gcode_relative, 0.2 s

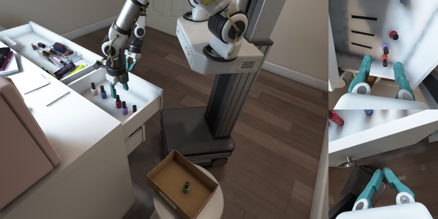R 411 -83 682, 30 30 -91, 71 -71 0, 0. L 448 182 751, -1 0 -100, -71 -71 1, 49. Camera 376 801 1252, -13 -70 -71, -99 14 4

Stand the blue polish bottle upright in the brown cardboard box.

T1 G91 G1 X0.0 Y-0.4 Z-0.1
T2 G91 G1 X28.5 Y-37.3 Z-2.9
